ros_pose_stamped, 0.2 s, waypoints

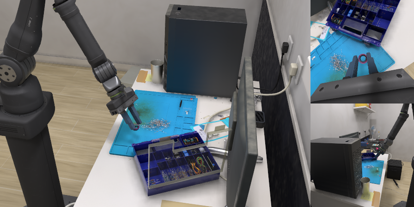R 474 -19 839, 53 -19 -83, -40 -92 -5, 27. Camera 734 -980 1618, -16 81 -57, 98 20 1
pose: {position: {x: 0.4740, y: -0.0185, z: 0.8392}, orientation: {x: 0.934, y: -0.202, z: 0.293, w: 0.039}}
gripper: {position: 0.0270}

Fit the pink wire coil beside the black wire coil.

pose: {position: {x: 0.5065, y: -0.0265, z: 0.8471}, orientation: {x: 0.921, y: -0.250, z: 0.298, w: 0.043}}
gripper: {position: 0.0239}
